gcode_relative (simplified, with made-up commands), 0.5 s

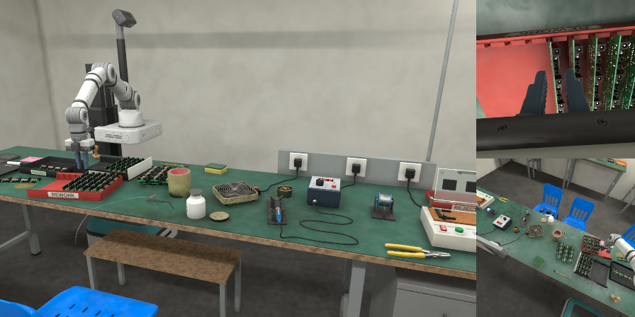R 276 -662 89, 0 -1 -100, 98 21 0, 20. Base. Camera 1383 -1791 569, -31 90 -30, 95 32 0

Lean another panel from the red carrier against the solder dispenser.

G91 G1 X0.1 Y-0.2 Z-31.8
